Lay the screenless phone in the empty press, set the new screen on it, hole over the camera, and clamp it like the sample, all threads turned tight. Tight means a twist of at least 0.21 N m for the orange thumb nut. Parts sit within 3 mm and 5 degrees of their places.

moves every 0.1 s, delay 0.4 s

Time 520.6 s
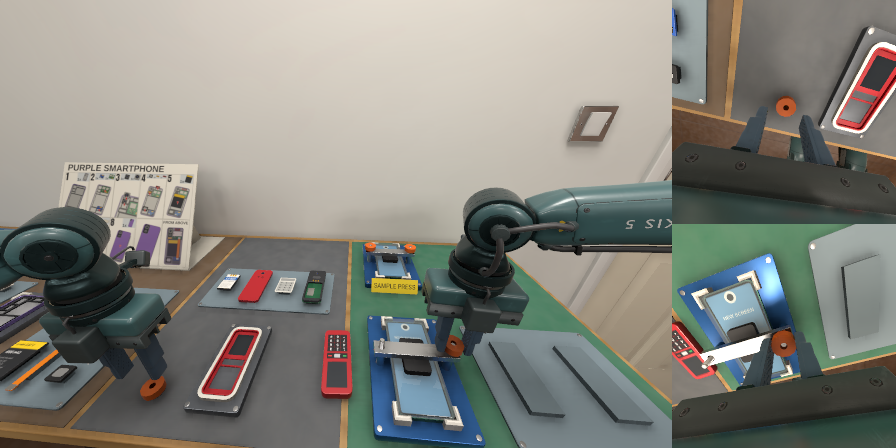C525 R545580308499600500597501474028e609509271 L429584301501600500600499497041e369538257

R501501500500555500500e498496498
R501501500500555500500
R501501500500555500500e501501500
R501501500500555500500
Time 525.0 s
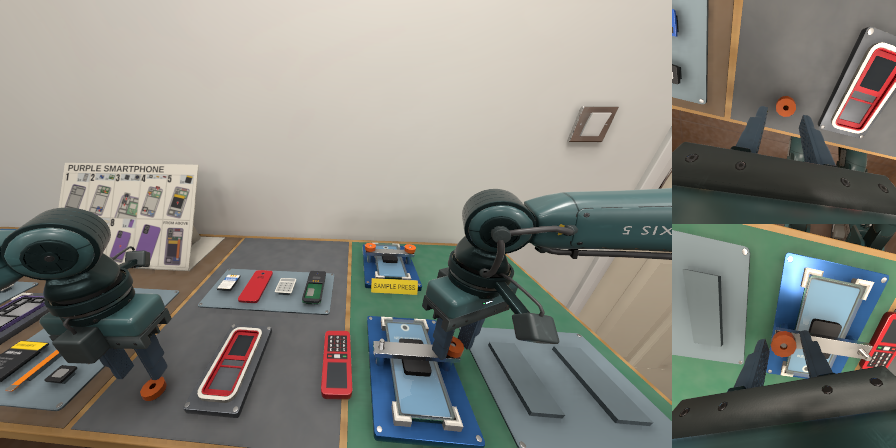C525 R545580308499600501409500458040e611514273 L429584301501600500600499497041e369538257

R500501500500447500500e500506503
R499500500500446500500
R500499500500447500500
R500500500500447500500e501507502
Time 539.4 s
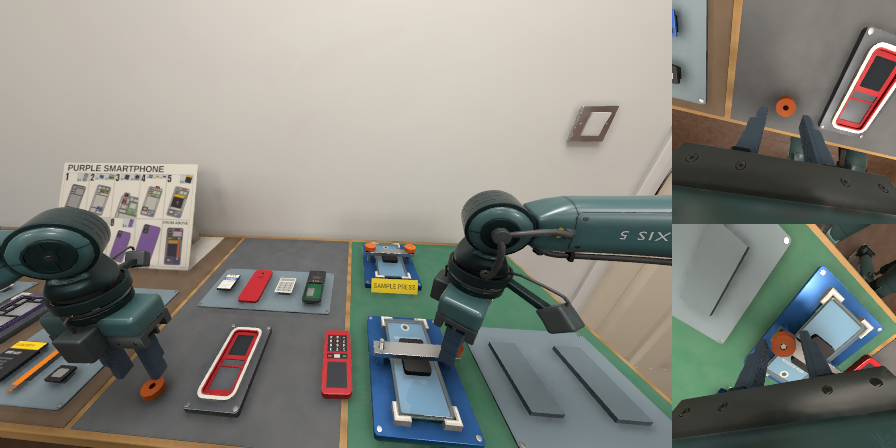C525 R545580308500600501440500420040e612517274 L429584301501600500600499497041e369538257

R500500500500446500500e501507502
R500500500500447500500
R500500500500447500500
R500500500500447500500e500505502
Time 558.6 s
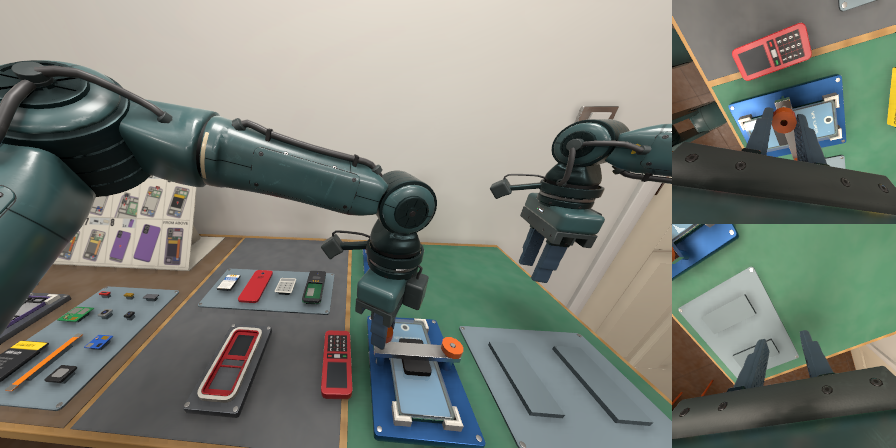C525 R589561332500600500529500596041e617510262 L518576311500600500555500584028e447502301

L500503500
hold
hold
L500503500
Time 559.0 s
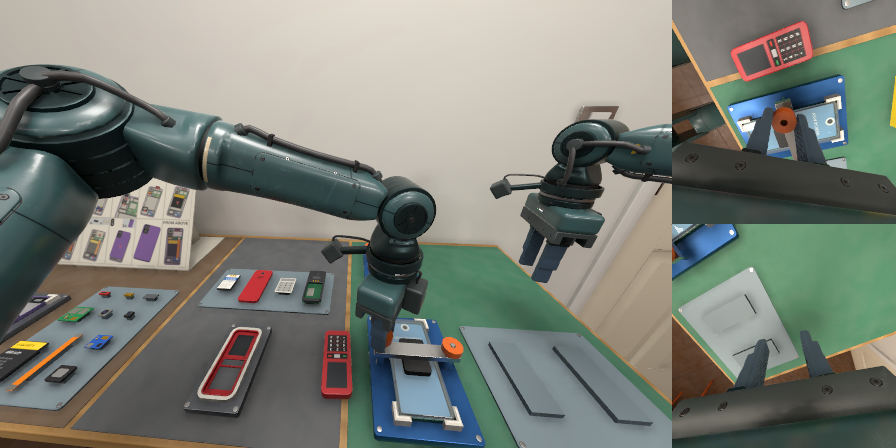C525 R589561332500600500529500596041e617510262 L518578311500600500555500584028e447503301

L500505500
L500506500
L500505500500504500500
L500503500500522500500
L500501500500543500500e496511507
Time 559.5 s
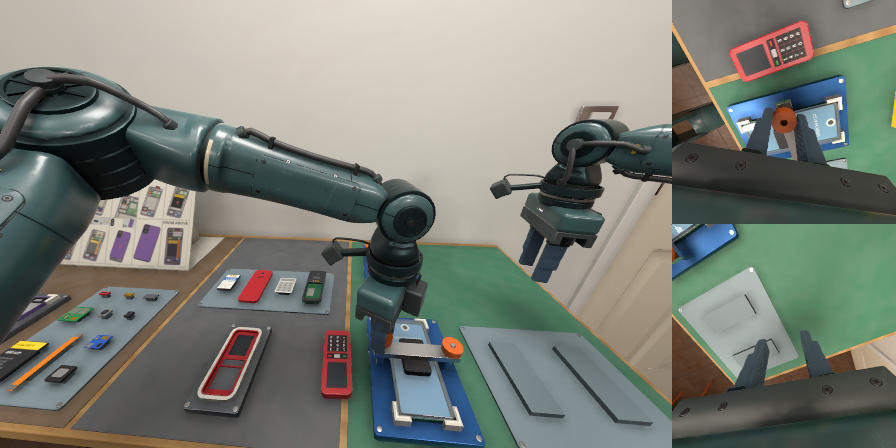C525 R589561332500600500529500596041e617510262 L518578311500600500555500584028e447503301

L500501500500554500500
L500501500500556500500
L500501500500556500500e496514507
L500501500500556500500
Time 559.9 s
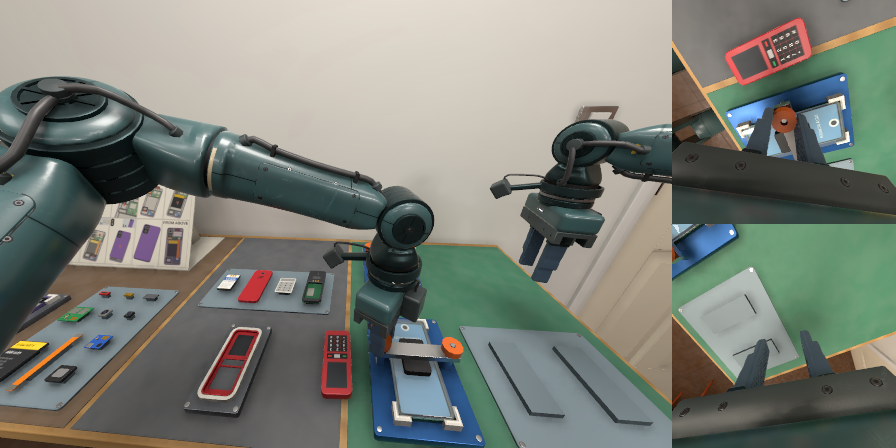C525 R589561332500600500529500596041e617510262 L518580311500600501565500576028e447505302

L500500500500556500500
L500500500500556500500e498513506
L500500500500556500500
L500500500500556501500e500511505
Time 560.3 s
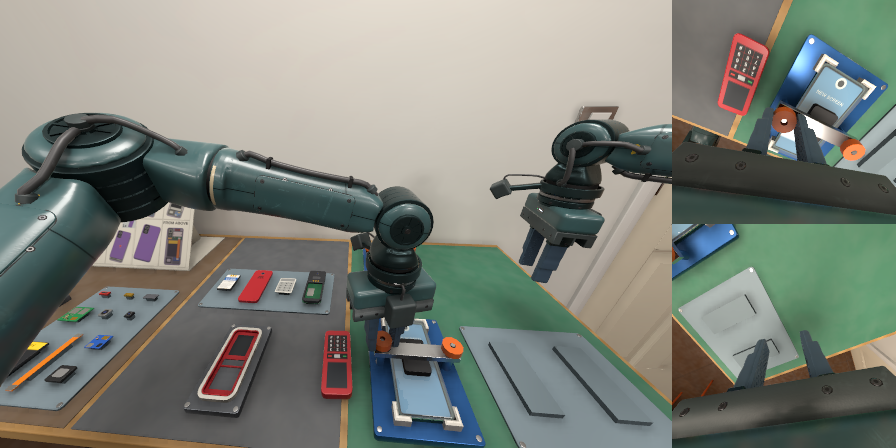C525 R589561332500600500529500596041e617510262 L518580311500600501600500508028e445511306

L501500500500556501500
L501500500500555500500e500511504
L501500500500555500500
L501500499500556500500e500509503
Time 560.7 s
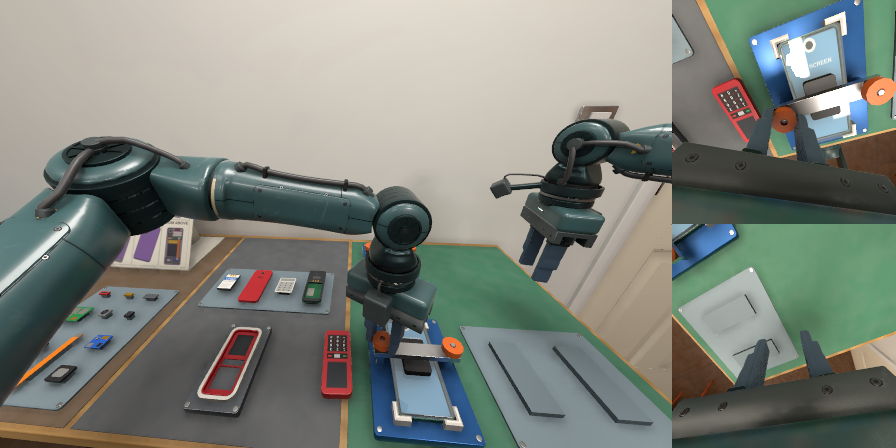C525 R589561332500600500529500596041e617510262 L518580311501600501575500433028e444517308

L501500499500556500500
L501500499500556500500
L501500499500556500500e500509502
L501500499500556500500
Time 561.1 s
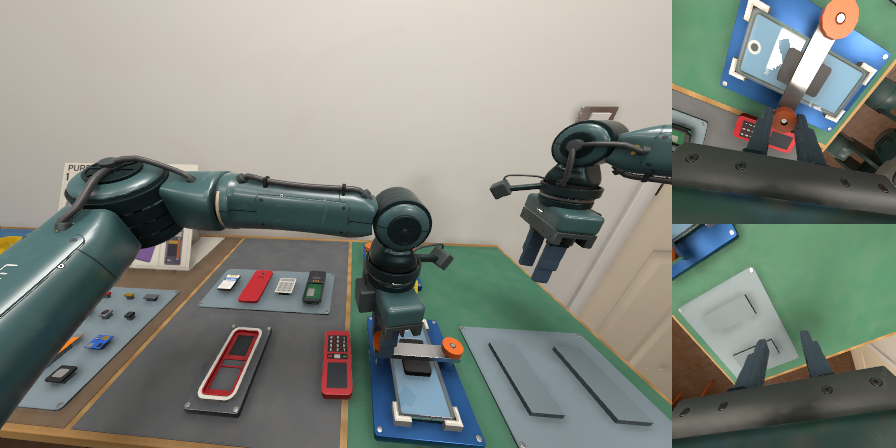C525 R589562332500600500529500596041e617510262 L518581311500600501504501400027e444522310

L501500499500555500500
L501500499500555500500e501507502
L501500499500556500500
L501500499500556501500
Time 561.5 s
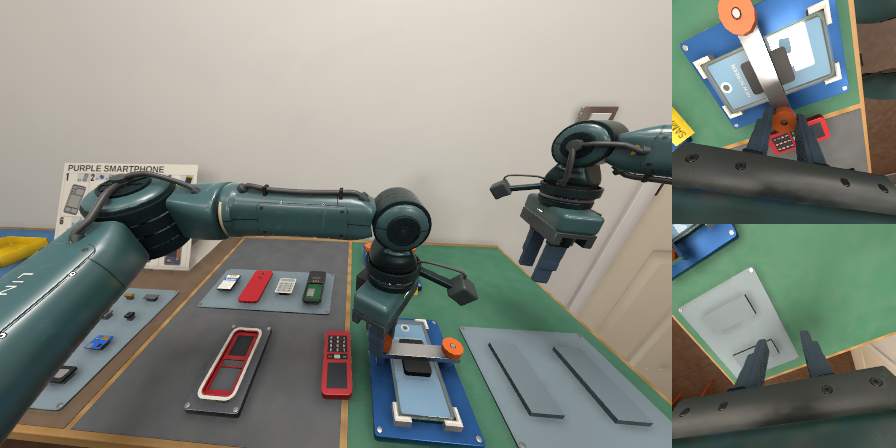C525 R589562332500600500529500596041e617510262 L518581311500600501430501428027e443526311

L501500499500555501500e502505501
L500500499500556500500
L500500499500556500500
L500500499500552501500e502505501
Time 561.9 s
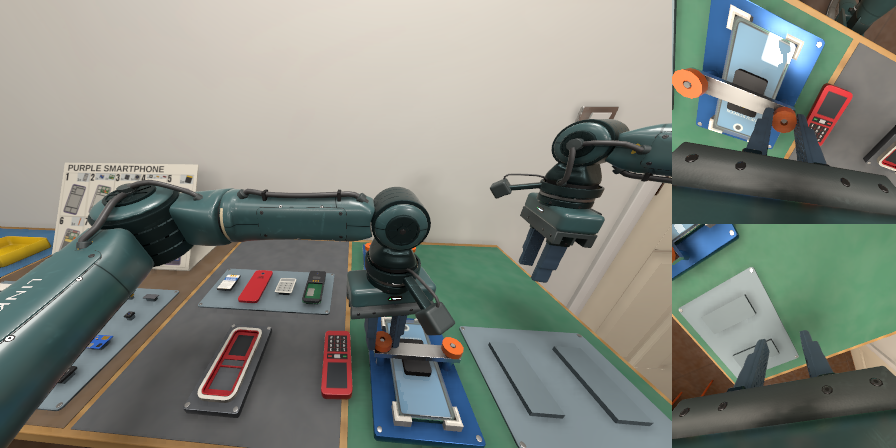C525 R589561332500600500529500596041e617510262 L518581311501600501400501501027e443529312

L500500499500533500500
L500500499501513500500
hold
hold
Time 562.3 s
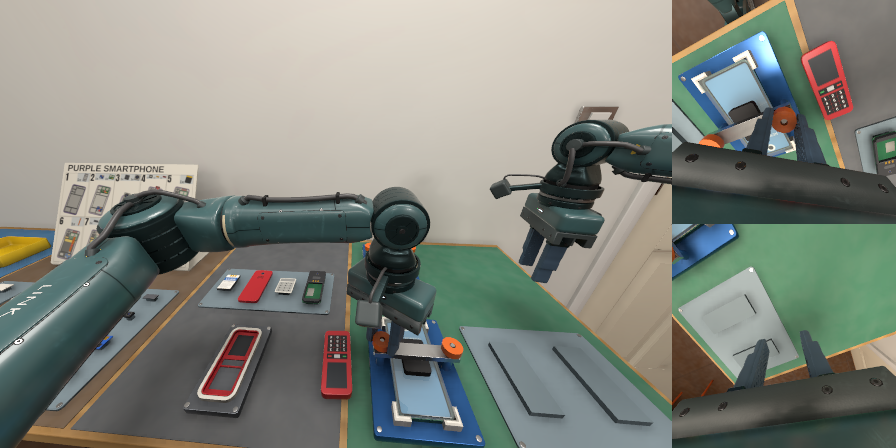C525 R589562332500600500529500596041e617510262 L518581311501600500431500572027e443533313

L500500499500499500513
hold
hold
L500499500501500500500
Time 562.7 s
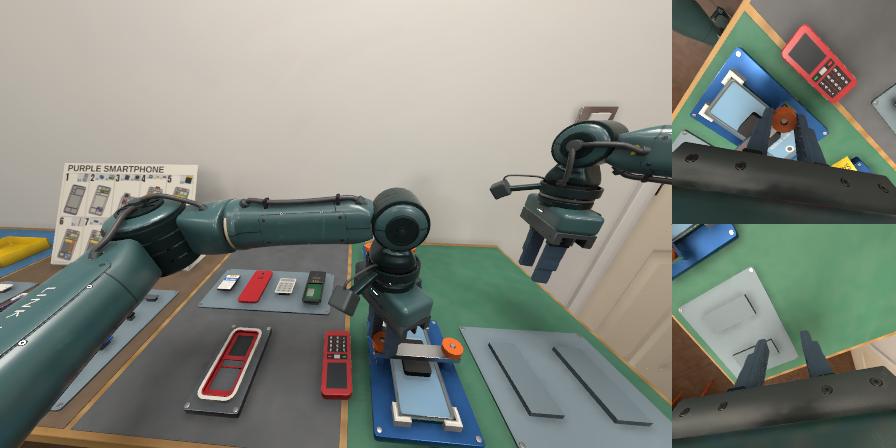C525 R589562332500600500529500596041e617510262 L518581311500600500456500590027e444533313

L500500500501497500500
L500500500500479500500
L500500500500459500500
L500500500500448500500e500491498
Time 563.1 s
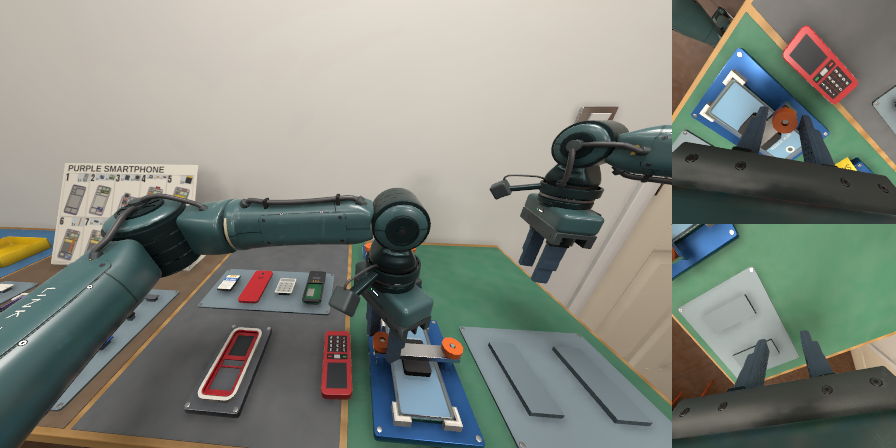C525 R589562332500600500529500596041e617511262 L518581311501600500455500589040e444533313

L500500500500447500500
L500500501500446500500
L500500500499446500500
L500500500500447499500e499491498
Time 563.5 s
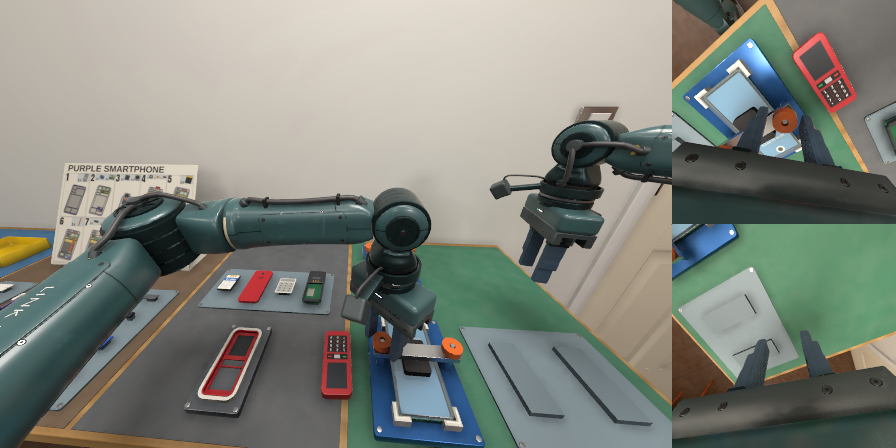C525 R589562332500600500529500596041e617511262 L518581311500600501431500572040e444533313

L500500500500447500500
L500500500500446500500
L500500500500447500500
L500500500500447500500e499491498
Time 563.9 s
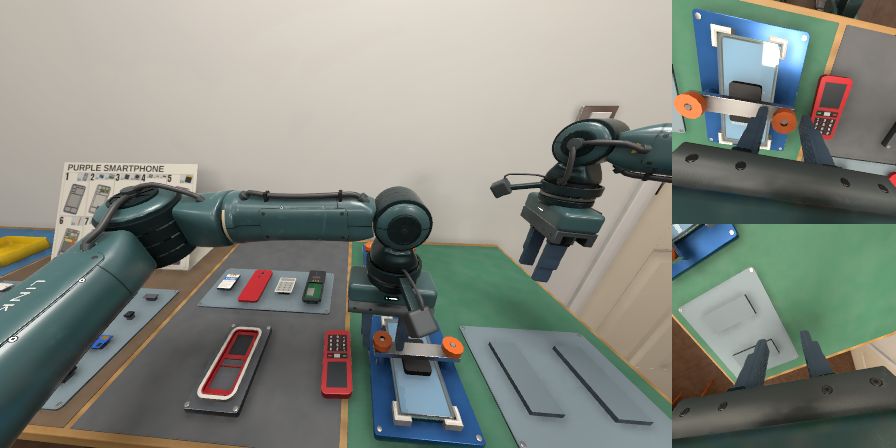C525 R589561332500600500529500596041e617510262 L518581311500600500400500503040e444529312

L500500500500447500500
L500500500500446500500e500489497
L500500500500446500500
L500499500500447499500
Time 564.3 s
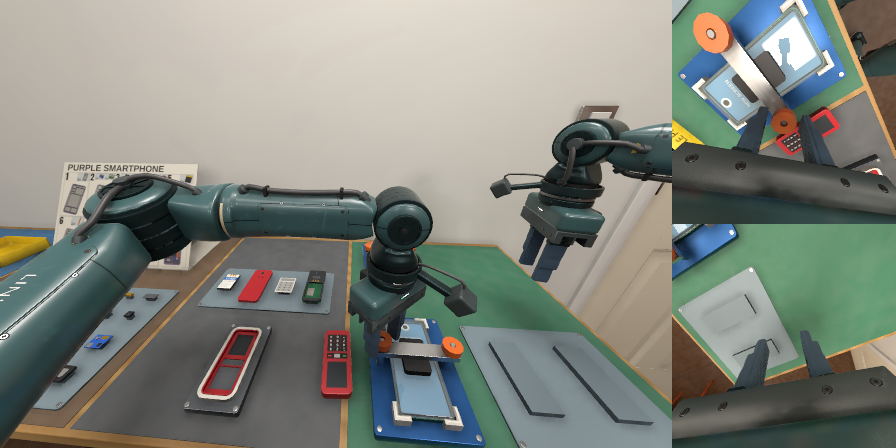C525 R589561332500600500529500596041e617510262 L518581311500600501426501432040e444526311

L500500500500447499500e500489496
L500500500500447500500
L500500500500447500500
L500500500500447500500e501487495
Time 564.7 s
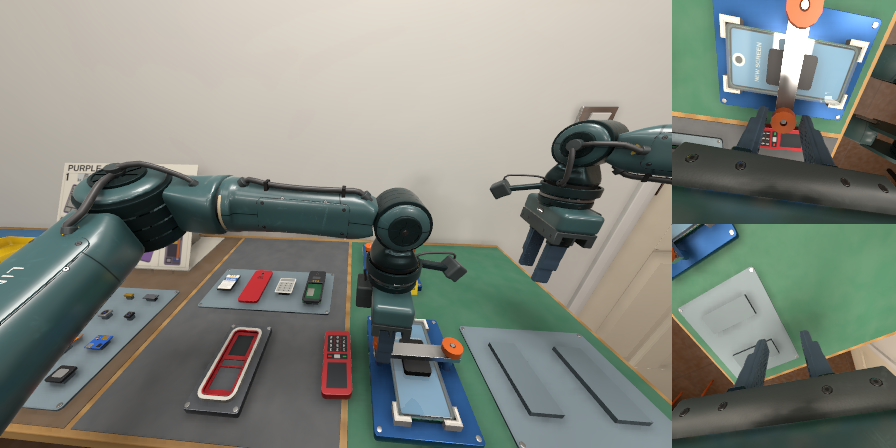C525 R589562332500600500529500596041e617510262 L518581311500600501495501400040e444522310

L499500500500446500500
L500500500500447500500
L500500500500447499500
L500500500500446499500e502486493
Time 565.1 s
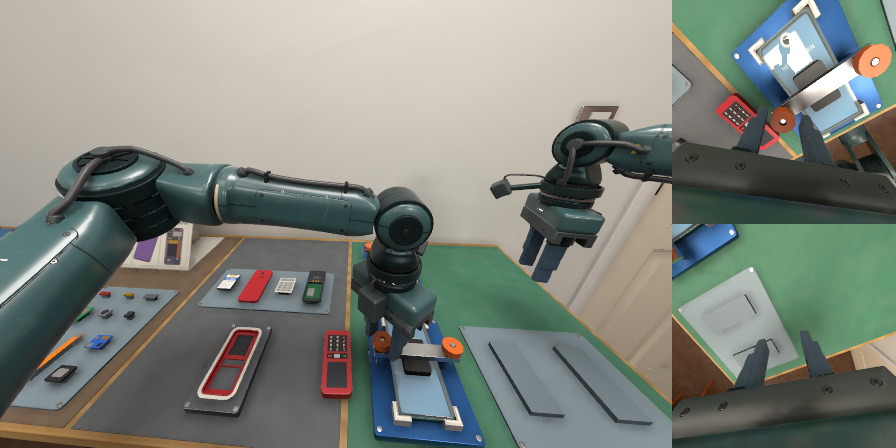C525 R589561332500600500529500596041e617510262 L518581311500600501566501425040e444518309

L500500500500446500500
L500500500500447500500
L500500500500449500500e504486492
L500500500500458500500
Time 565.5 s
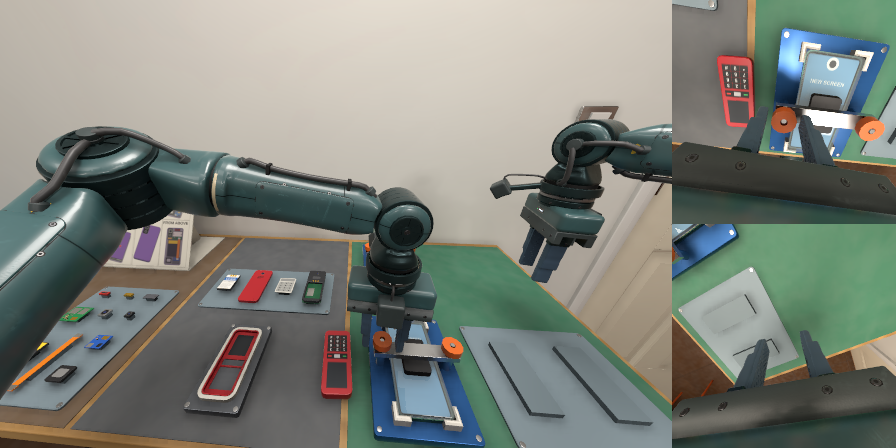C525 R589561332500600500529500596041e617510262 L518581311500600501600500493040e445513307

L500500500500469500500
L500500500500483500500
L500500500500494499500
hold
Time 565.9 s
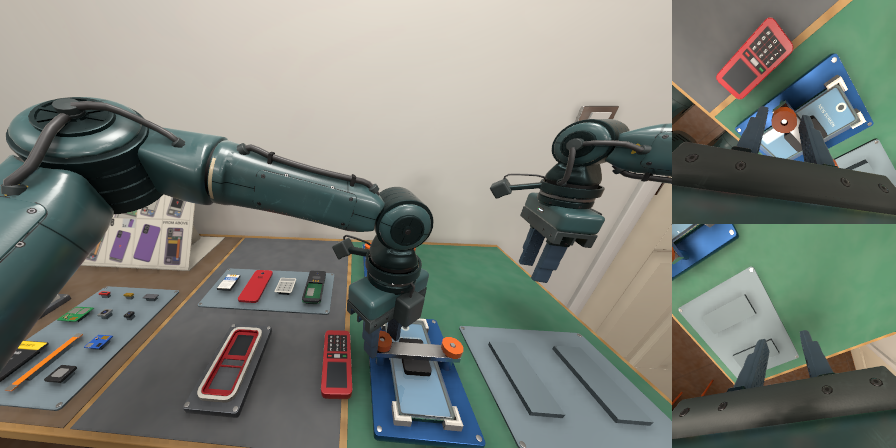C525 R589561332500600500529500596041e617510262 L518581311500600501577500564040e446507303

L500500500500500500483
L500500500
hold
hold
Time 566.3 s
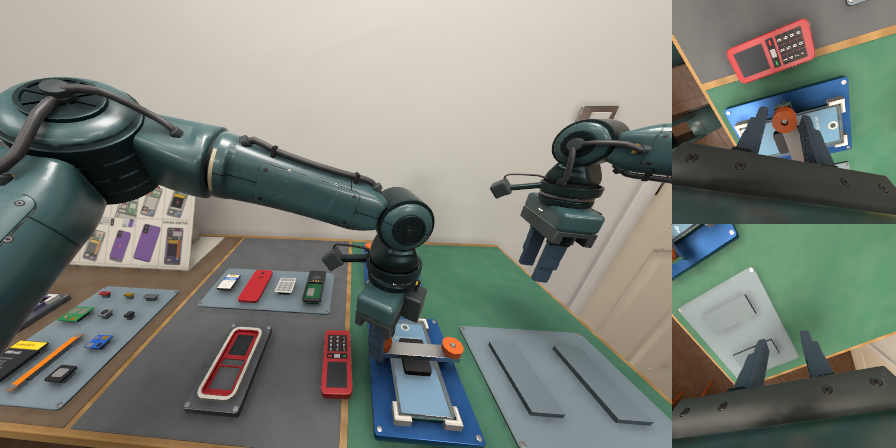C525 R589561332500600500529500596041e617510262 L518580311500600501555499584040e447505302

L500500500500504500500
L500500500500523500491
L500500500500543500500e496510507
L500500500500553500500
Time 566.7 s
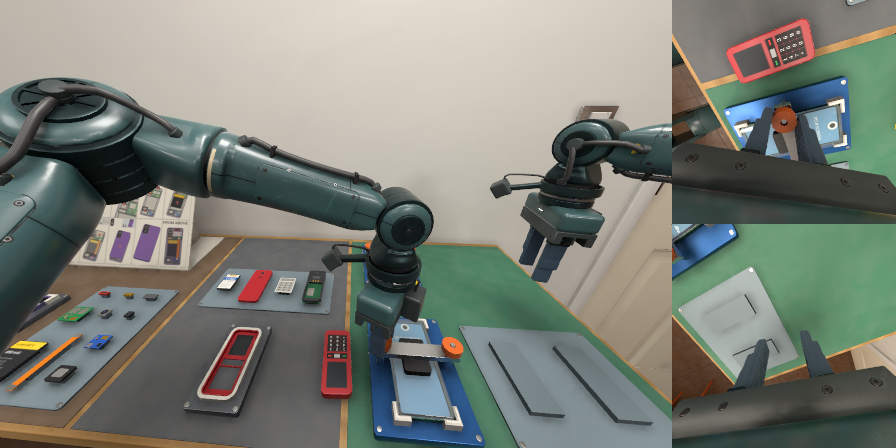C525 R589561332500600500529500596041e617510262 L518581311500600501555499584029e447505302

L500500500500555500500
L500500500500555500500e497513506
L500500500500555500500
L500500500500556500500
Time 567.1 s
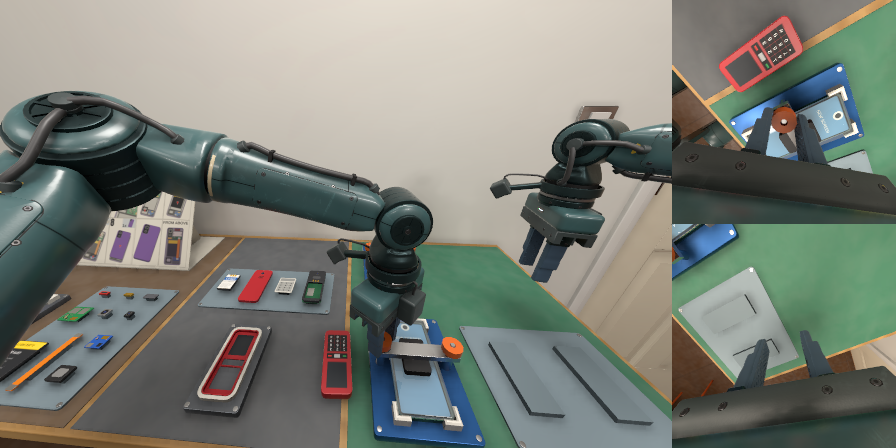C525 R589561332500600500529500596041e617510262 L518581311500600501578499563029e446507304

L500500500500556500500e499511505
L500500500500555500500
L500500500500555500500
L501500500500556500500
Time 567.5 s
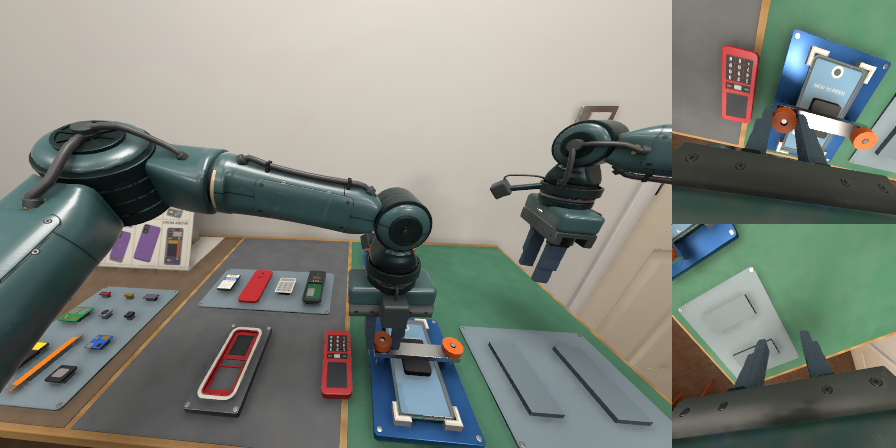C525 R589561332500600500529500596041e617510262 L518581311500600501599500488029e444513307

L501500500500556500500e500509503
L501500500500555500500
L501500500501555500500
L501500500500556500500e500510503
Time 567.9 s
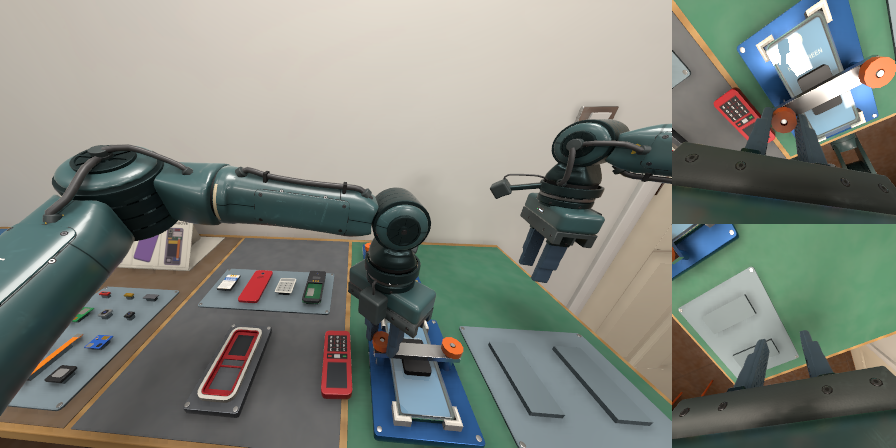C525 R589561332500600500529500596041e617510262 L518581311501600500560500420029e444519309

L501500500500556500500
L501500500501555500500
L501500500500555500500e500507502
L501500500500556500500
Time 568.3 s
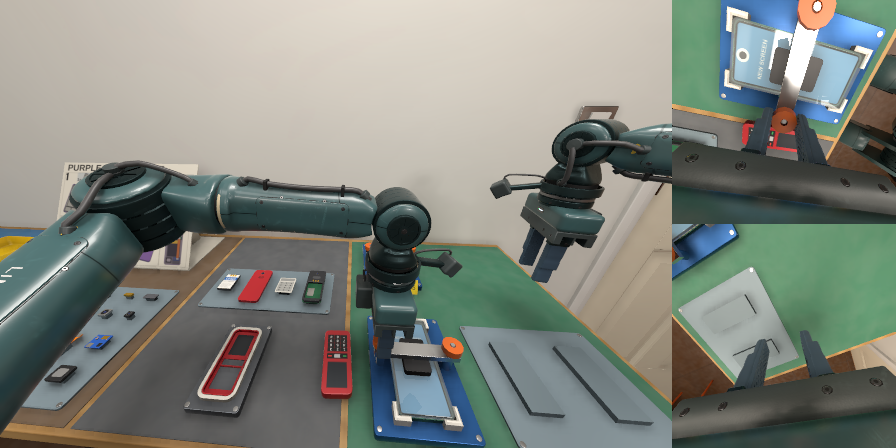C525 R589561332500600500529500596041e617510262 L518581311500600500484500401029e443523311

L501500500500556500500
L501500500500555500500e500508502
L501500500500556500500
L501500500500556500500e500505501
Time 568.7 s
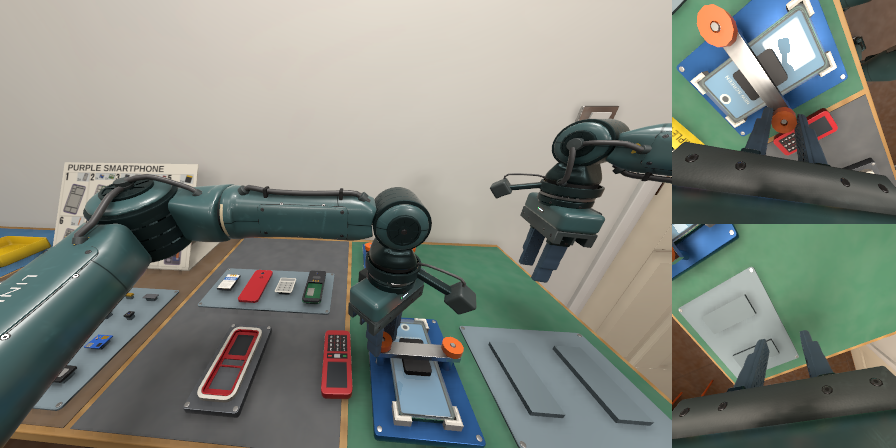C525 R589561332500600500529500596041e617510262 L518581311500600500418500443029e444527312

L500500500500556500500
L500500500500555500500
L500500500500551500500e500506501
L500500500500533500500
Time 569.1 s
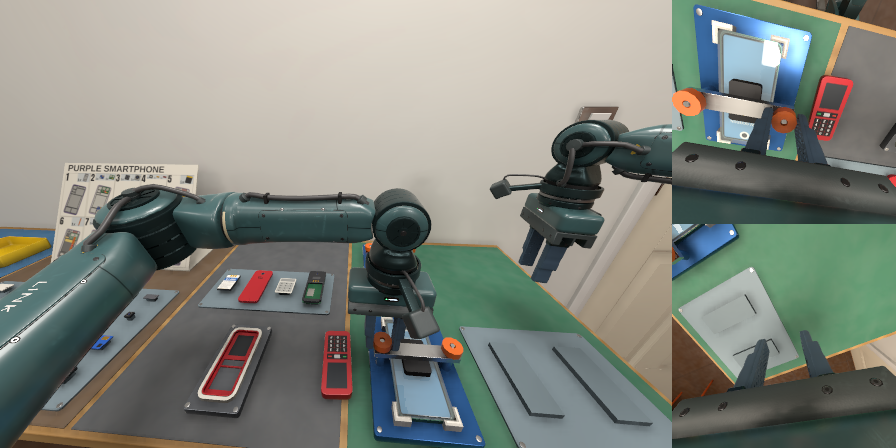C525 R589562332500600500529500596041e617510262 L518581311500600501402500520029e444531313

L500500500500513500500
hold
hold
L500500500500500500511
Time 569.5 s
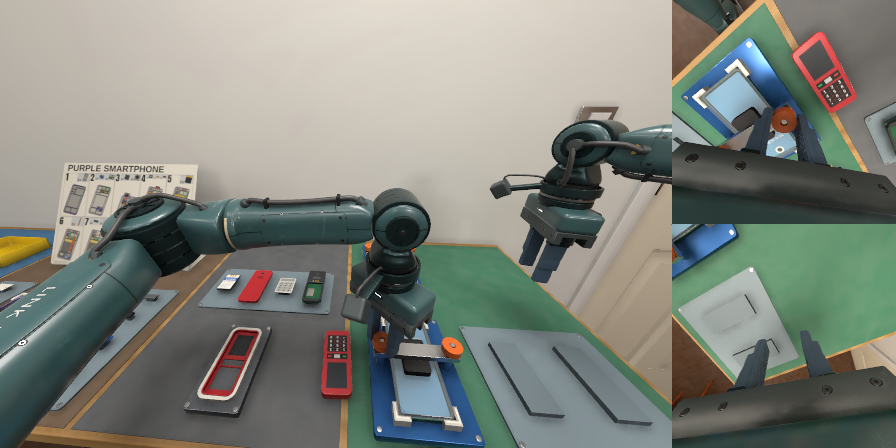C525 R589561332500600500529500596041e617510262 L518581311500600500451500587029e444533313

hold
hold
hold
L500500500500489500500
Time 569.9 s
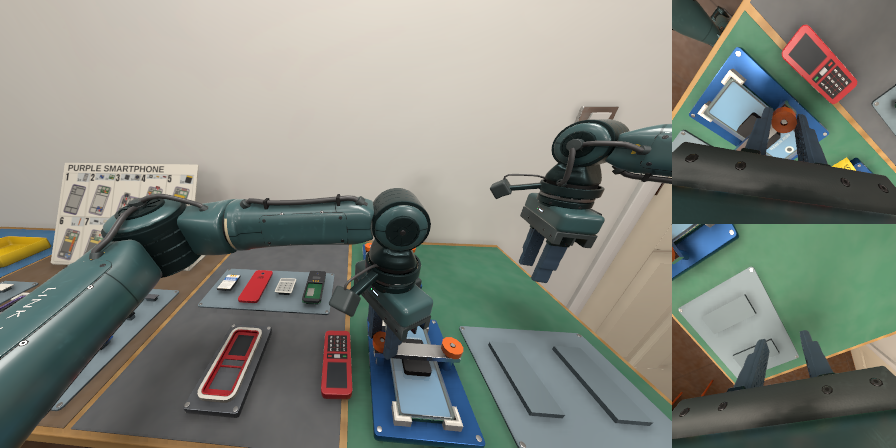C525 R589561332500600500529500596041e617510262 L518581311500600500455500589029e444534313

L500500500500468500500
L500500500500452500500e500494499
L500500500500447500500
L500500500500447500500e499490498
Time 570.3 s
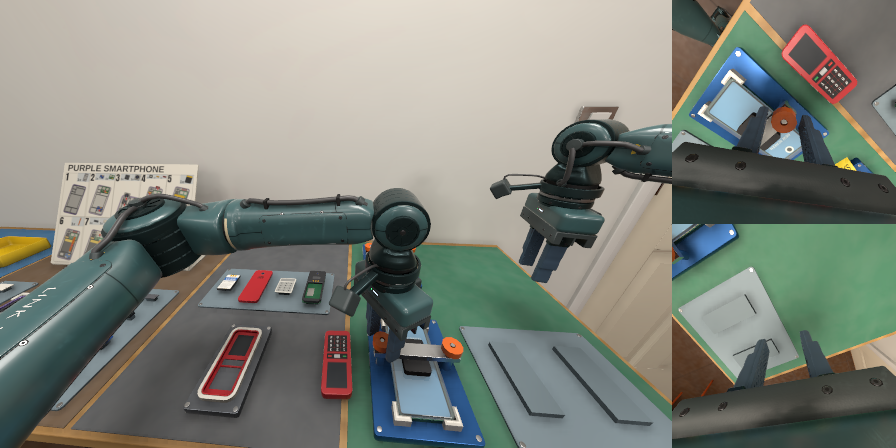C525 R589561332500600500529500596041e617510262 L518581311500600500455500589040e444534313

L500500500500447500500
L500500500500447500500
L500500500500447500500
L500500500500447500500e500491498
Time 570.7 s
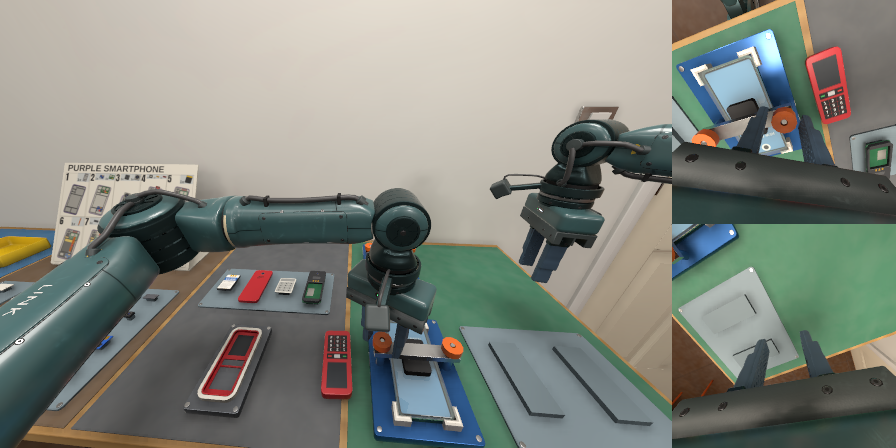C525 R589561332500600500529500596041e617510262 L518581311500600501413500549040e444532313

L500500500500446500500
L500500500500446500500
L500500500500447500500
L500500500500447500500e500490497
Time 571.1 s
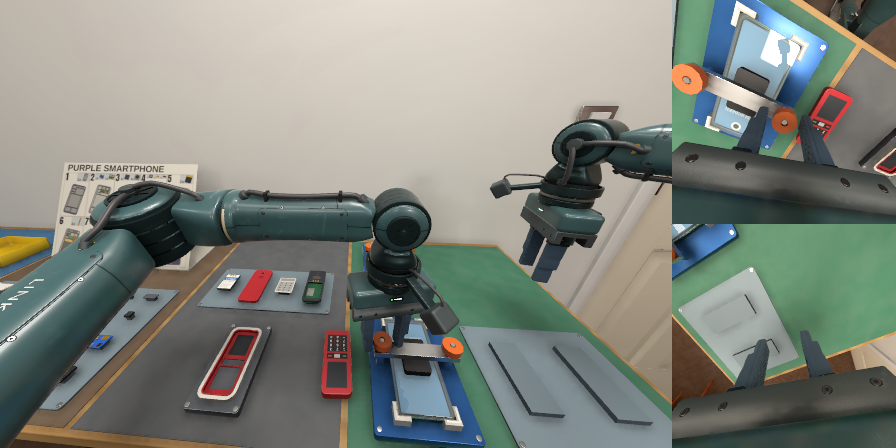C525 R589561332500600500529500596041e617510262 L518581311500600501403500475040e444529312

L500500500500447500500
L500499500500446500500
L500499499500446499500e500489497
L500500500500447499500
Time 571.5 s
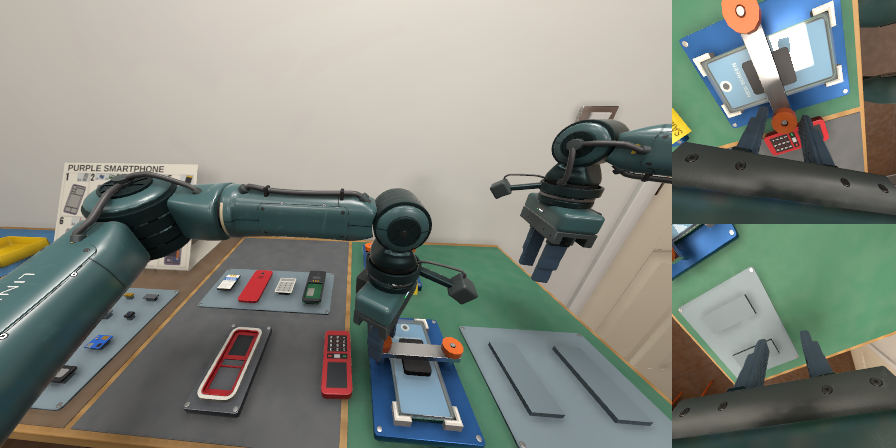C525 R589561332500600500529500596041e617510262 L518581311500600501449501414040e444526311

L500500500500447500500
L500500500500447500500e502488495
L500500500500447500500
L500500500500446500500
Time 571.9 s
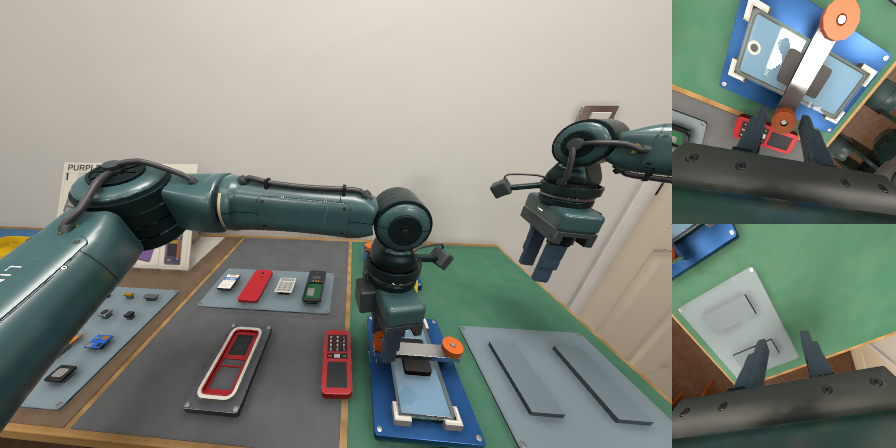C525 R589561332500600500529500596041e617510262 L518581311500600501524501403040e444521310

L500500500500446500500e502488495
L500500500500447499500
L499500500500447499500e502486493
L499500500500447500500
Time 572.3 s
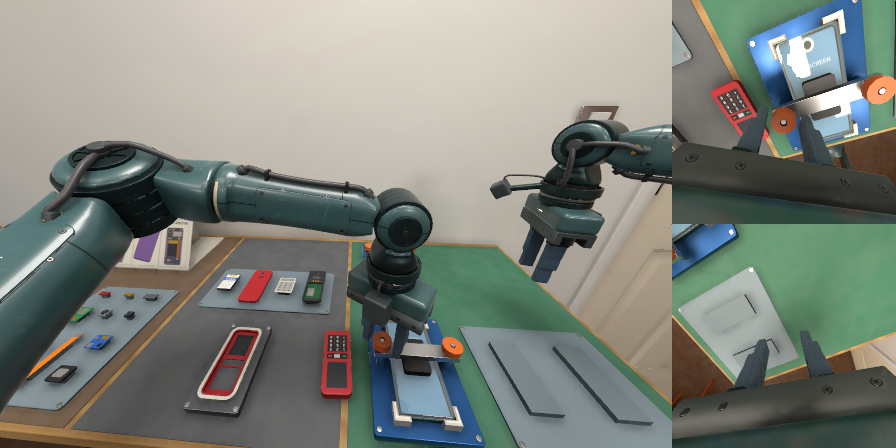C525 R589561332500600500529500596041e617510262 L518581311500600501585500447040e444516308

L500499499500447500500
L500500500500452500500e504487493
L500500500500462500500
L501500500500476500500
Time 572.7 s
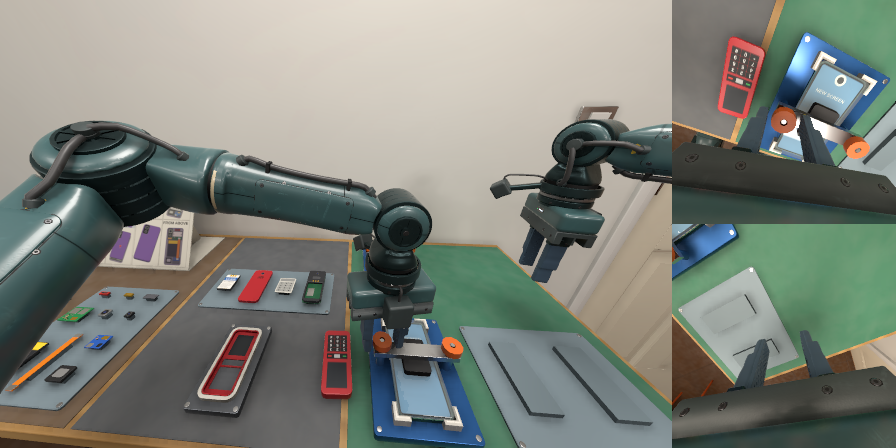C525 R589561332500600500529500596041e617510262 L518581311501600501598499522040e445511306

L500500500
L500500500500498500500
hold
L500500500500500500483
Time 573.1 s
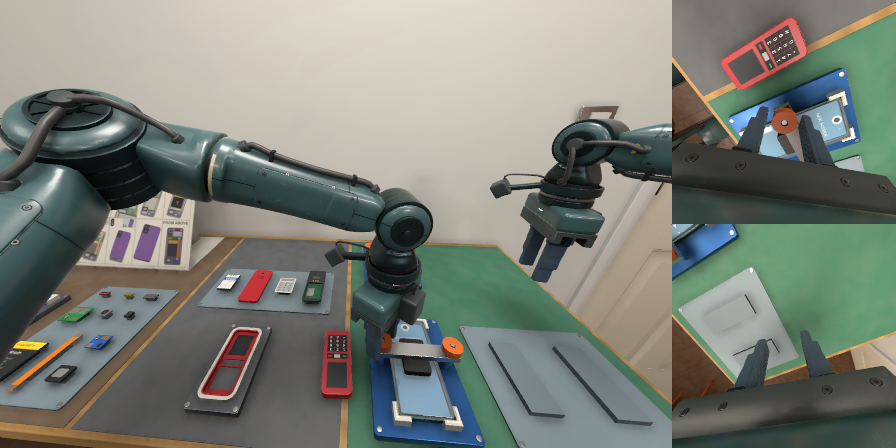C525 R589561332500600500529500596041e617510262 L518581311500600501562499578040e447506303

hold
hold
hold
hold
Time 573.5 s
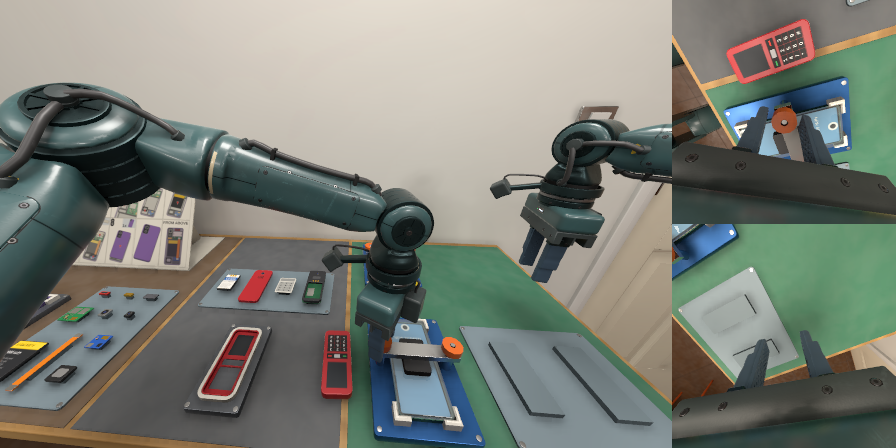C525 R589561332500600500529500596041e617510262 L518581311500600501555499584040e447505303

L500500500500500500492
L500500500500512500500
L500500500500534500500
L500500500500549500500e495512507
L500500500500555500500
